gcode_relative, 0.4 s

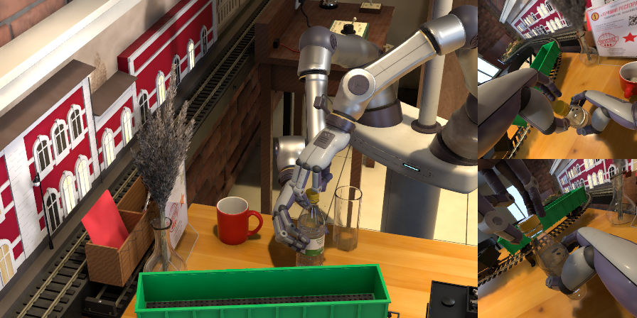R 652 189 854, 1 88 -48, 100 -1 0, 48, tips 16 19 137, 25 81 138, 6 84 138, -15 85 134. L 653 182 967, 0 0 -100, -100 -8 0, 51, tips 17 -18 137, 26 -85 138, 6 -85 138, -11 -30 88. Camera 1638 1093 1834, -56 -66 -51, -76 65 -1

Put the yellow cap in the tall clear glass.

T1 G91 G1 X0.0 Y0.1 Z0.0 A0.0 B0.0 C0.0 S32.4
T1 M100 (ring) -1.0 0.3 0.3
T2 G91 G1 X-0.3 Y1.6 Z0.6 A0.0 B0.3 C-24.0 S50.5
